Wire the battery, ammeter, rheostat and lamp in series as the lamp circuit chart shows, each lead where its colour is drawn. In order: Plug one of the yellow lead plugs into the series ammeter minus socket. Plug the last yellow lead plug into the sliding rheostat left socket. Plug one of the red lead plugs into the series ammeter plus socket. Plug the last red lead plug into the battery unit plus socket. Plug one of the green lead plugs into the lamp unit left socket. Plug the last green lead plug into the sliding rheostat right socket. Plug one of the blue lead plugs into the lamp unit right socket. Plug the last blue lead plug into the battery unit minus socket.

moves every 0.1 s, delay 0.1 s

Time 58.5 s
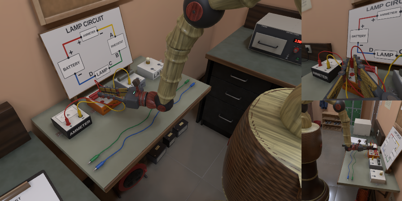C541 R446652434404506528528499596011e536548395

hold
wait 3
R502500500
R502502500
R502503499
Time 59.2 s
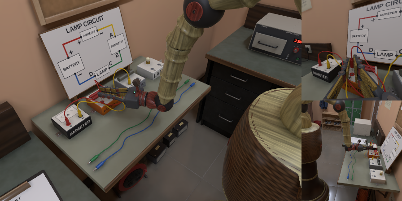C541 R446652434404506528528499596011e536548395

R502504499499500500500
R502504499
R502503500
R502503500
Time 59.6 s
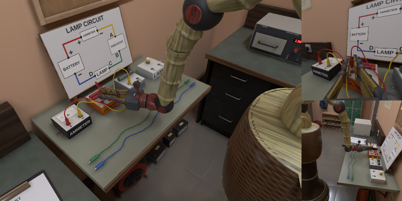C541 R446655434404506528528500596011e536550395

R502503500
R501503500
hold
R502501500
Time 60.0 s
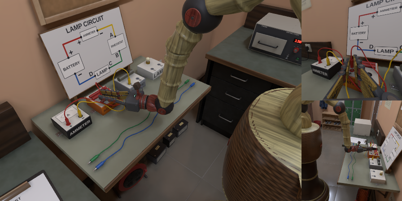C541 R446656434404505528528500596011e536552396

hold
hold
R502501500
R502503499
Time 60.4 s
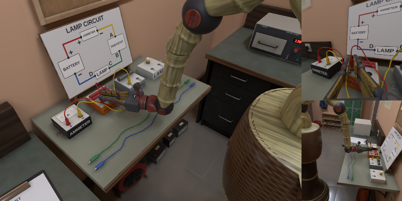C541 R446657434404505528528500596011e535552396

R503505499
R503508499499500498500
R503508499
R504509499499500498500
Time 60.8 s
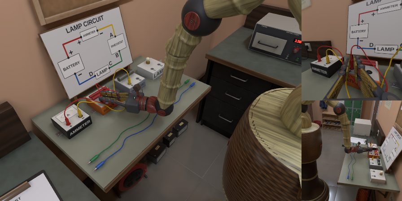C541 R446658434404506528528500596011e535554396

R504510498499500497500
R504511498
hold
hold
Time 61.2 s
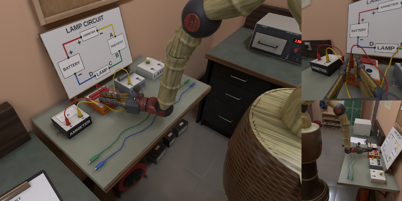C541 R446660434404506528528500596011e535555396

R504505499499500498500
R503502499499500499500
R502500500500500500500e502501498
R502497500e502501498
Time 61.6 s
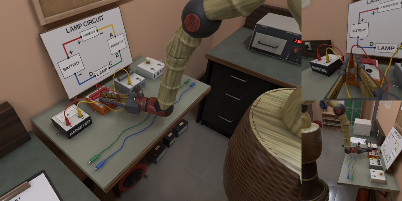C541 R446660434404506528528500596011e535555396

hold
hold
hold
hold
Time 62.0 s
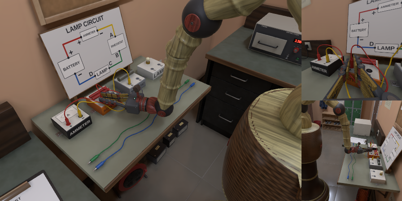C541 R446660434404506528528500596011e536555395

hold
R501497500500500501513
R501498500500500501517
hold
hold
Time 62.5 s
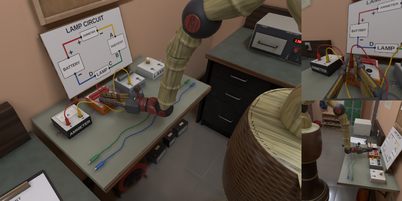C541 R446660434404505528528500596011e536556395

hold
hold
R502499500
hold
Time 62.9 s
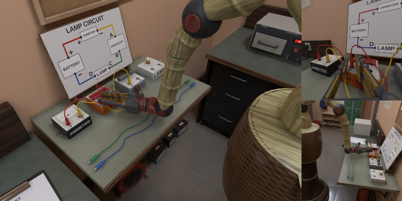C541 R446660434404505528528500596028e536556395

hold
R502498500
R505498499
R510497498
R517495495500500499500
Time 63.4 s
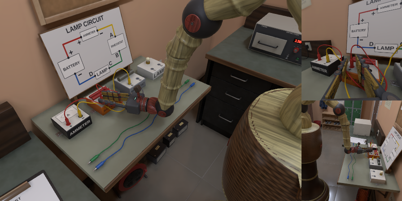C541 R447660433404505528528500596028e536555396

R524492494
R531485494502498496500
R535480496503496491500
R538472503505494485500
